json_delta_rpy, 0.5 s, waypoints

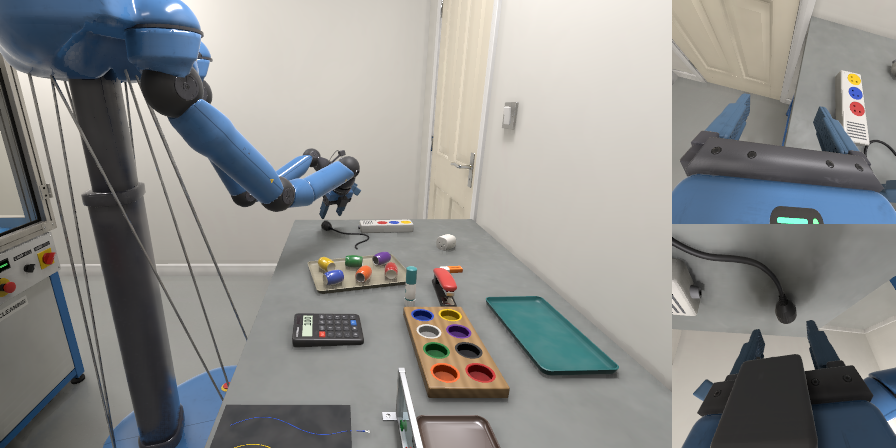R 517 227 76, -14 53 -84, -97 -26 0, 62. L 663 377 128, 79 -13 -59, -18 -98 -2, 90. Base. Camera 185 -1046 461, 25 92 -31, 96 -27 -1

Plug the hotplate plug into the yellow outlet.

{"right": {"position": {"x": -4.0, "y": -6.2, "z": -26.9}, "rotation": {"roll": 0.0, "pitch": 0.0, "yaw": 0.5}}, "left": {"position": {"x": -0.1, "y": -0.1, "z": -0.9}}}
